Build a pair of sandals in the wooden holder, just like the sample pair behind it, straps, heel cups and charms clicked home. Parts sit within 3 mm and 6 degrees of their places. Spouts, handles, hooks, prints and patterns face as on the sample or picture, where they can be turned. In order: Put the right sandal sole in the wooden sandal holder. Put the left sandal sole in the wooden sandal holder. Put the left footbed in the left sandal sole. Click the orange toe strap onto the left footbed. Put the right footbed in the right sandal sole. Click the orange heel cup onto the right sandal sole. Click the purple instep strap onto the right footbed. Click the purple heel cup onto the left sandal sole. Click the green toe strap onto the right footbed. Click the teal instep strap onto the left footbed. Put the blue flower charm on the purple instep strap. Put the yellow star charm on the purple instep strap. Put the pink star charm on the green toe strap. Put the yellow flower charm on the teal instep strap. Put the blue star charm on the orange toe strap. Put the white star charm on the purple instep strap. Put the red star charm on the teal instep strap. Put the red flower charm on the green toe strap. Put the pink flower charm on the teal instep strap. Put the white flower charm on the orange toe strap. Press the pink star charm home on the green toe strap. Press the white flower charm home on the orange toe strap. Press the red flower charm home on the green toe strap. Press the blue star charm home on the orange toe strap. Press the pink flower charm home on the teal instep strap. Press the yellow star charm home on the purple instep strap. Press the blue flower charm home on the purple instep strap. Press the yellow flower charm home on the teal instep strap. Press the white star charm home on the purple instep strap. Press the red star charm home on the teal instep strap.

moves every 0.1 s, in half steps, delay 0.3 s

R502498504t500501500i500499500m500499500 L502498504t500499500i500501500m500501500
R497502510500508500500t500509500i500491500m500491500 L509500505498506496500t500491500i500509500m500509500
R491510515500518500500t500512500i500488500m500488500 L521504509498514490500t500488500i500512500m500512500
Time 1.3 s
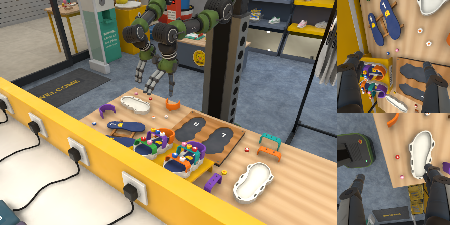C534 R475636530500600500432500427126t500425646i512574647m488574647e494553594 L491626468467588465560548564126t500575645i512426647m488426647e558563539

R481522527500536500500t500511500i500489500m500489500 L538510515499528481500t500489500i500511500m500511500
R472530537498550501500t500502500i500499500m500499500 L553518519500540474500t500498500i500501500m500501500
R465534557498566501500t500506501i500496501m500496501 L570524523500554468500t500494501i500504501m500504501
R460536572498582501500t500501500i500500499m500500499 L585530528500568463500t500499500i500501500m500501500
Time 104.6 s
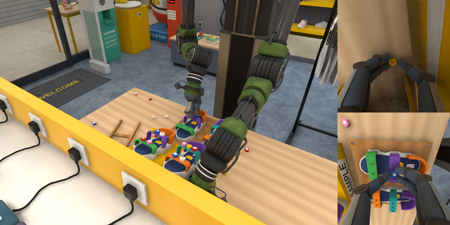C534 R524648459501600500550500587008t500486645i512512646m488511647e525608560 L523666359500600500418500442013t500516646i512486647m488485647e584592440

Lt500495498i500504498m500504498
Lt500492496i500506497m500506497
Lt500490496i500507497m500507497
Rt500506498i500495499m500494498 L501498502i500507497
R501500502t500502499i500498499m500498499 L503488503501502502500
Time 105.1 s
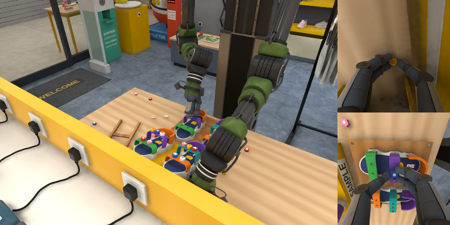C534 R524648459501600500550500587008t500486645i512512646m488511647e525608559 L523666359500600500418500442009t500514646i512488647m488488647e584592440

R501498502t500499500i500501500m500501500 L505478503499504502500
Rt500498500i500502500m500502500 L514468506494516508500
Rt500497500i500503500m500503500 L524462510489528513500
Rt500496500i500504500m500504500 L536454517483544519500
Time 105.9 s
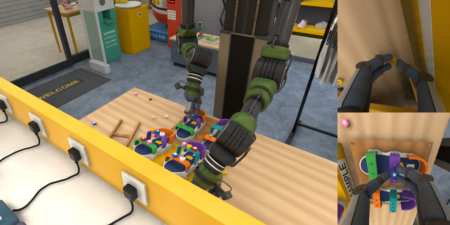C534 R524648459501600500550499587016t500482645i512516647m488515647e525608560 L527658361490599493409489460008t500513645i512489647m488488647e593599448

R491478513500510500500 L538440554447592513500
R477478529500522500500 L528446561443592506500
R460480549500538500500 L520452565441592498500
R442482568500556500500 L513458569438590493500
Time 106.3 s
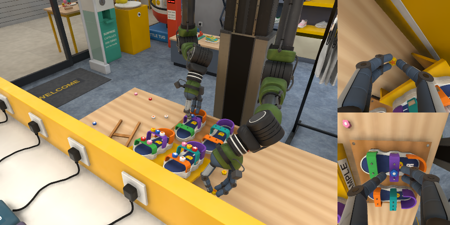C534 R524646460501600500551499586032t500475645i512523647m488524647e525608559 L536647367470593478405472515008t500513645i512489647m488488647e603604458

R426484585500572500500 L508462573436588487500
R414486599502586501500 L503468576434586481500
R404490610502594501500 L501472577435582477500
R400494616502600501500 L499478577434580471500
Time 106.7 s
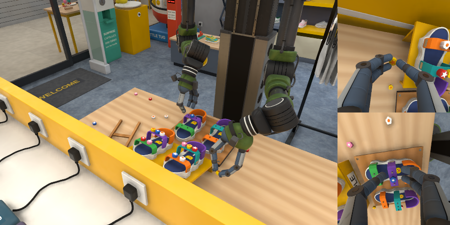C534 R516642469502600500572499570032t500475645i512524647m488524647e525607566 L539638378454582466430491571008t500513645i512489647m488488647e607607466

R398500618502602501500 L495482578433578469500
R396504619502602501500 L493486579432578465500
R398510618503602503500 L491490579433576461500
R398518618503602503500 L489494578434576456500
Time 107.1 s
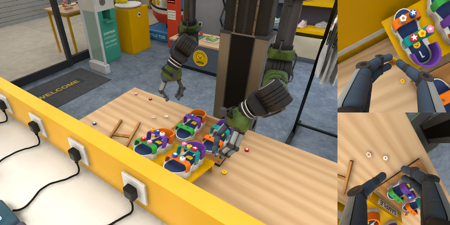C534 R499641488502600499598498519032t500475645i512524647m488524647e531605575 L539633391447573458475533591008t500513645i512489647m488488647e610608476

R400524616502600501500 L487496579437574453500
R399534614502600501500 L486500577440574450500
R408540607502592501500 L487502572445570451500
R436530574502564501500 L491502548463548465500
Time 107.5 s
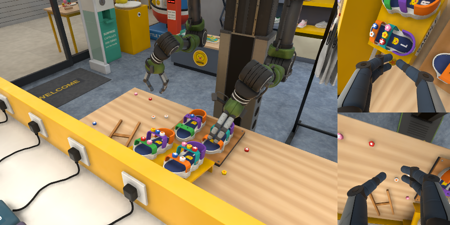C534 R480643509501600499590499457032t500475645i512524647m488524647e541605573 L537632406443569455528568568008t500513645i512489647m488488647e614609485

R469514538502532501500
hold
R501500502
L502498501500500500500
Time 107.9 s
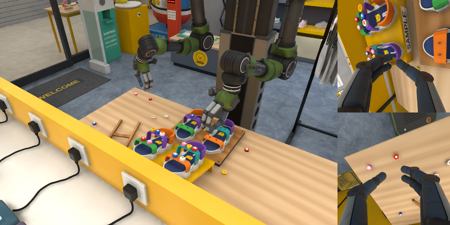C534 R466649525501600499558498419032t500475645i512524647m488524647e543606564 L534632417444570455565570529008t500513645i512489647m488488647e618609488

L502498501
hold
R485510519500514500500 L498500515489514491500
R459530547500540500500 L492504540473540472500
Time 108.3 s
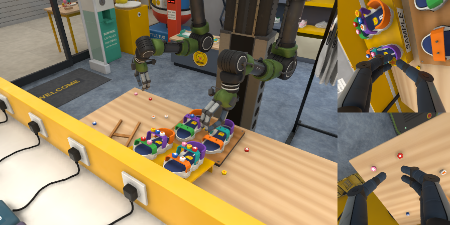C534 R466649526501600500557499418032t500475645i512524647m488524647e543606564 L535632417445570456566570528008t500513645i512489647m488488647e618609487

R442546568500558500500 L486508562460564453500
R442552568501560502500 L483508571455576444500
R455548554501546502500 L481508572458580441500
R474542532502528501500 L481510572462582440500
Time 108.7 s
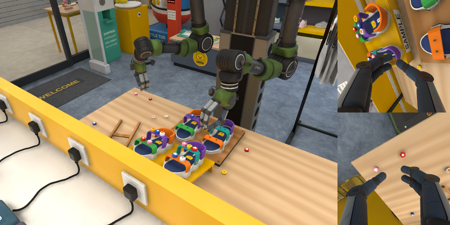C534 R461652531501600499544499410032t500475645i512524647m488524647e541607559 L534633421445572457576564511008t500513645i512489647m488488647e620609488

R488532516 L482510569467584441500
R498516507500504500500 L482510569471586442500
L482512568478588444500
L482514568484590444500
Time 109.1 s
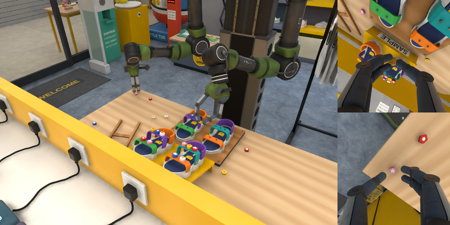C534 R453661539500600500520500402032t500475645i512524647m488524647e536608555 L530635434453580463585529456008t500513645i512489647m488488647e620609486

L481516566491592444500
L479516564497594445500
L478518560504590449500
L478518556510584454500
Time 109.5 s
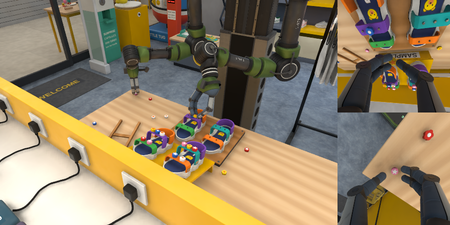C534 R453662540500600499519499402032t500475645i512524647m488524647e536608555 L527637446467591474552495415008t500513645i512489647m488488647e619609485

L482518547514574461500
L484518540516564468500
L489520528514546477500
L495524518511528487500
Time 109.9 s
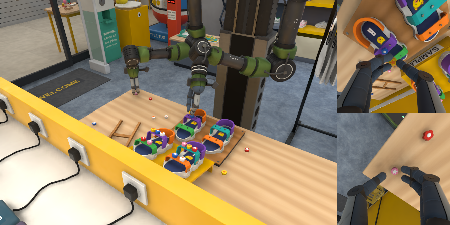C534 R453662540500600499519499402032t500475645i512524647m488524647e536608555 L523641457487599490497489401008t500513645i512489647m488488647e613609485

L498520509507514494500
L501512504
L502504501
hold
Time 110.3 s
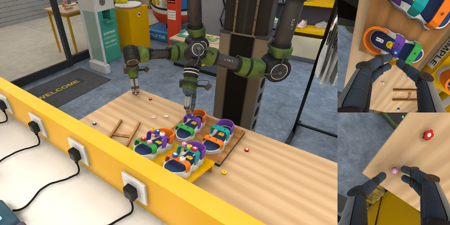C534 R453662540500600499519499402032t500475645i512524647m488524647e536608555 L521645462500600499469499405008t500513645i512489647m488488647e610609484

hold
hold
hold
hold
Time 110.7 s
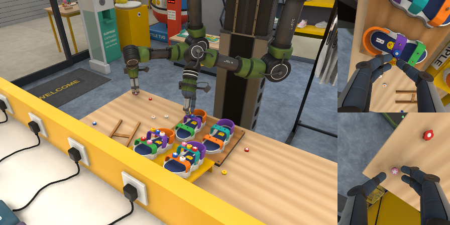C534 R453662540500600499519499402032t500475645i512524647m488524647e536608555 L521646463500600500468500405008t500513645i512489647m488488647e611609484

R504500499 L504498501
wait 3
R502506501t500504500i500496500m500495500 L500502500501502502500
R502516501501498502500t500505500i500495500m500494500 L500506500499504504500
R502520501i500495500m500494499 L500508500
R502516501t500505500i500495500m500494499 L502508501
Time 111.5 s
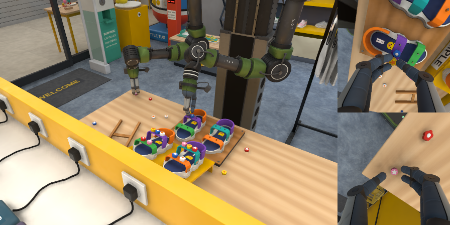C534 R453663539500600499519499402032t500475645i512524647m488524647e536608555 L521646463500600500468500405008t500513645i512489647m488488647e611609485

R502508501t500505500i500495500m500494500 L502506501
R502502501500500500500t500505500i500495500 L502506501
Rt500505500i500495500m500495500
Rt500505500i500495500m500494500
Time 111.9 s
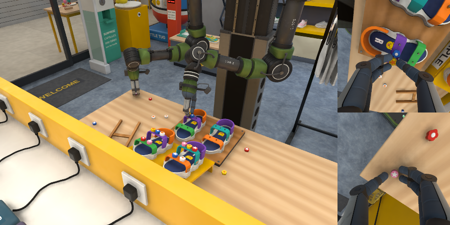C534 R453666540500600500520500402020t500481645i512518647m488517646e537608555 L521648462498600500466499406008t500513645i512489647m488488647e612609485

Rt500505500i500495500
Rt500499500i500494500m500500499
Rt500503499i500498499m500497499
Rt500506498i500496498m500495498
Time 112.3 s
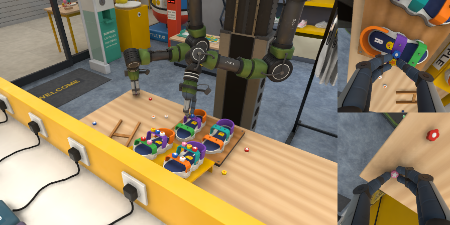C534 R453666540500600500520500402010t500485646i512513647m488513647e537608555 L521648462498600500466499406008t500513645i512489647m488488647e612609485

Rt500510496i500495497m500492497
Rt500510496i500494497 Lt500494498i500505498m500506498
Lt500498499i500502499m500502499
R502498499 L502498501t500501500i500499500m500499500
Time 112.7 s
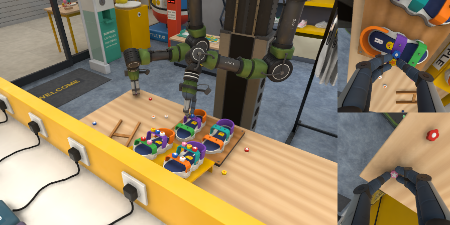C534 R453666540500600500519500402009t500486646i512512647m488512647e537608555 L521648462498600500466499406008t500513645i512489647m488488647e612609485

R502490499 Lt500502500i500498500m500498500
R505478495500498500500 Lt500503500i500497500m500497500
R511466480498492499500 L502496499t500504500i500496500m500496500
R521460463495486497500 Lt500510500i500488500m500488500
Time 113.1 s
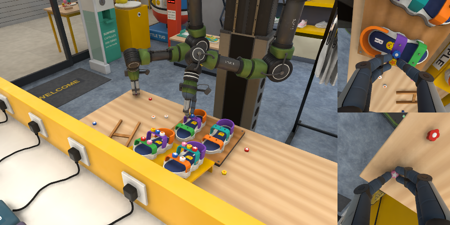C534 R454666540500600500520500402008t500487645i512512646m488511647e537608555 L521648463498600500466499406010t500515646i512488647m488487647e612609485

R533454441491478496500 L502492499t500508500i500490500m500490500
R544450421489470497500 L502488501m500493500
R556450403487462497500 L504482499
R567452390485456498500 L508476492
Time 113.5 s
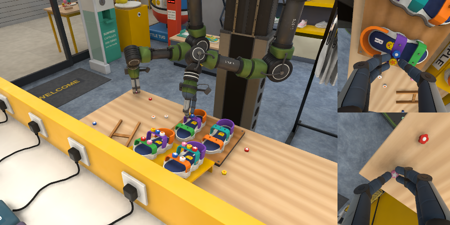C534 R456660535501600498525498403008t500487645i512512646m488511647e538608557 L521648462498600500466499406023t500521646i512481647m488481647e612609485

R573460382485454500500 L520472474
R575466377486452502500 L533470453500502500500
R579476374487452504500 L546472429500504500500
R581482373489452505500 L557474409499506498500
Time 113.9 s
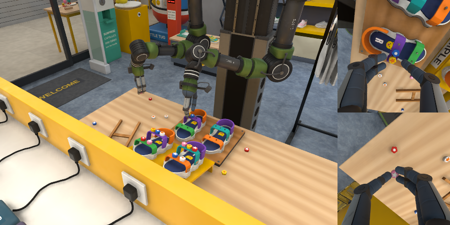C534 R466651517503600491547491412008t500487645i512512646m488511647e538607562 L521645461498600500466499406032t500525646i512476647m488476647e612609485

R583488373491452505500 L565480390499506498500
R583494373491452507500 L572486378499506498500
R585498374494452508500 L573496369498508499500
R587500376496452509500 L573508367498508499500
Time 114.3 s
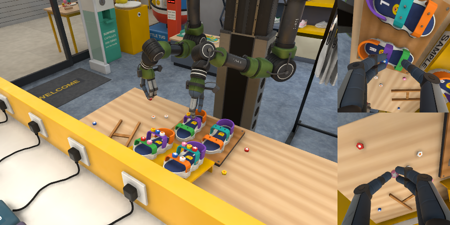C534 R479647494504599486571487431008t500487645i512512646m488511647e532608562 L529640448498600501464500407032t500525646i512476647m488476647e617609486

R590500377502452508500 L569526368498508499500
R591502381507454509500 L562544372498508499500
R592500391510458507500 L543560382498508499500
R590500406512462507500 L527572397498506499500
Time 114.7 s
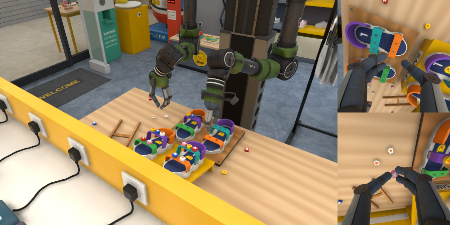C534 R495647472503599485589491455008t500487645i512512646m488511647e526609553 L542640424499600501459500409032t500525646i512476647m488476647e617609487

R581498425516468504500 L508576419
R567502442516476504500 L498572440498504501500
R544510465511484501500 L492560465
R524518483506492500500 L494546485
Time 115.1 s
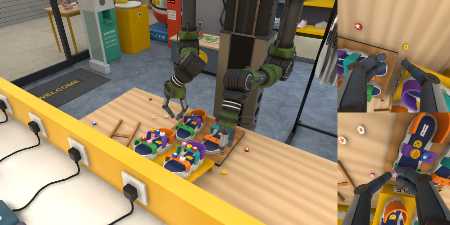C534 R511647453501600493598498479008t500487645i512512646m488511647e526608536 L550651403500600501455501410032t500525646i512476647m488476647e612609483

L497526497
R502508501
hold
R499500502
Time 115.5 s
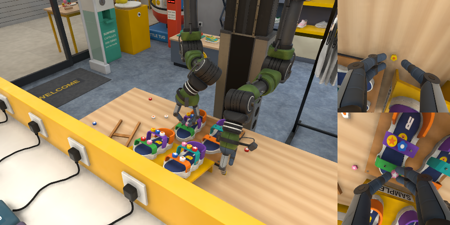C534 R518650446500600500599500489008t500487645i512512646m488511647e528606529 L549661397500600500454500411032t500525646i512476647m488476647e610609480

hold
hold
hold
L499498502
R499498502 L497498503
